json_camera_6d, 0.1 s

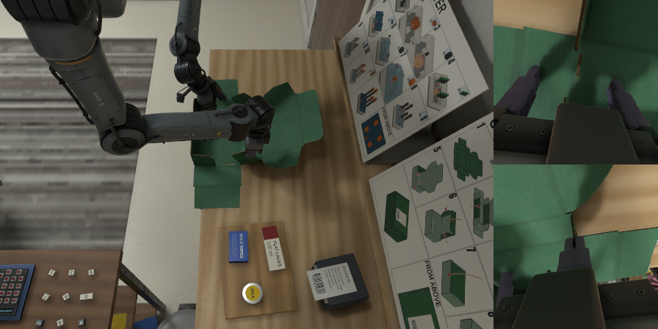R 11 -36 1154, -10 51 86, 3 86 -51, 2. L -91 -204 1316, 46 44 77, 2 86 -51, 94. Base. Camera 1831, 1 -51 -86
{"right": {"position": [0.011, -0.036, 1.154], "rotation": [0.994, 0.025, 0.103, 0.031, 0.861, -0.507], "gripper": 0.002}, "left": {"position": [-0.091, -0.204, 1.316], "rotation": [0.885, -0.251, -0.392, 0.018, 0.860, -0.510], "gripper": 0.094}, "base": [0.000, 0.000, 0.000]}

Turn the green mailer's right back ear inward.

{"right": {"position": [-0.009, -0.036, 1.152], "rotation": [0.990, -0.097, -0.105, 0.031, 0.860, -0.510], "gripper": 0.000}, "left": {"position": [-0.095, -0.200, 1.322], "rotation": [0.888, -0.243, -0.391, 0.014, 0.863, -0.506], "gripper": 0.094}, "base": [0.000, 0.000, 0.000]}
